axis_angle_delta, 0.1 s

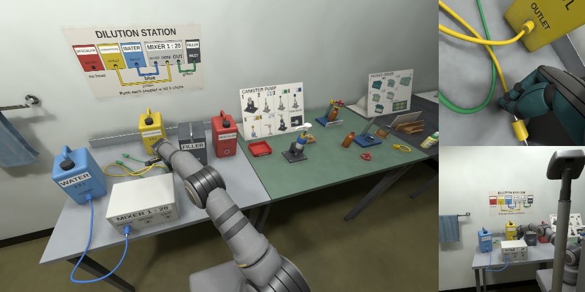R 638 210 13, -17 -8 -98, 99 -2 -17, 0, tips 12 37 103, 20 37 104, 5 40 104. Base. Camera 21 136 658, 73 -21 -65, -27 -96 0

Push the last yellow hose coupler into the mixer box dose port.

position: 2.8 1.0 -0.1; rotation: 0.11 -0.92 -0.37 8.2; thumb: 0.3 1.7 -0.7; index: -0.3 -0.7 -0.3; middle: -0.1 -0.7 -0.4
